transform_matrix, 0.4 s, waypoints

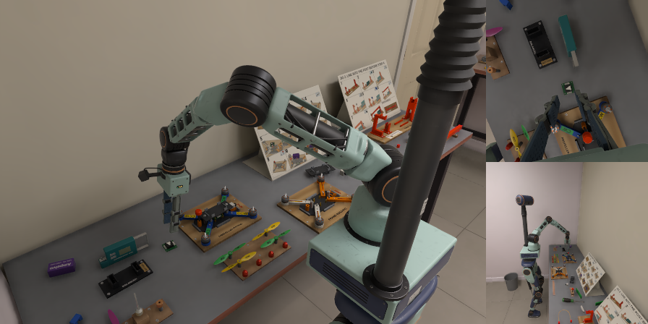R 515 305 101, 3 16 -99, 99 -11 1, 38. Base. Camera -277 664 833, 66 -54 -53, -64 -77 -1
matrix: 0.111 0.993 0.028 0.515 0.980 -0.114 0.162 0.305 0.165 0.009 -0.986 0.101; gripper: 0.038
base: 0.000 0.000 0.000

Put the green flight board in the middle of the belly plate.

matrix: 0.121 0.993 0.020 0.521 0.978 -0.122 0.171 0.316 0.172 -0.001 -0.985 0.067
